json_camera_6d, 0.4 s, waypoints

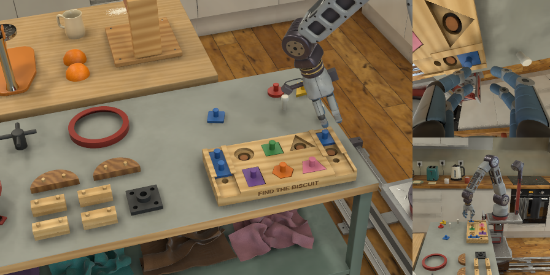R 324 -60 1711, 38 71 59, -3 -63 77, 34, tips 19 -25 147, 18 25 147, -18 24 146, -18 -24 146. Base. Camera 1126, -5 -78 -62
{"arm": {"position": [0.324, -0.060, 1.711], "rotation": [-0.922, 0.317, 0.220, -0.033, -0.632, 0.774], "gripper": 0.034, "thumb": [0.019, -0.025, 0.147], "index": [0.018, 0.025, 0.147], "middle": [-0.018, 0.024, 0.146], "ring": [-0.018, -0.024, 0.146]}, "base": [0.000, 0.000, 0.000]}

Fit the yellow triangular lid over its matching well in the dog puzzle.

{"arm": {"position": [0.309, -0.159, 1.835], "rotation": [-0.903, 0.179, 0.391, 0.205, -0.619, 0.758], "gripper": 0.034, "thumb": [0.019, -0.025, 0.147], "index": [0.018, 0.024, 0.147], "middle": [-0.018, 0.025, 0.146], "ring": [-0.018, -0.025, 0.146]}, "base": [0.000, 0.000, 0.000]}
